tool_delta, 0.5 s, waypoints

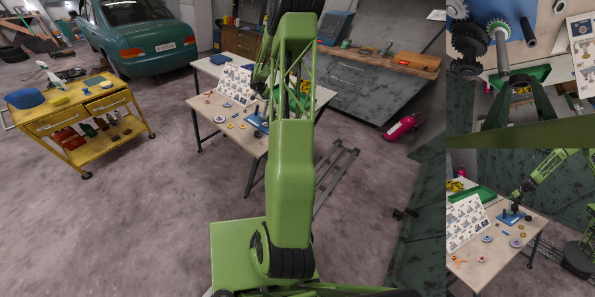R 306 588 1000, 42 75 51, -75 -3 66, 34. Base. Camera 793, 0 76 65, 100 0 0

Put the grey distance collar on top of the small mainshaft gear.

R494471506509502505488 B500500500
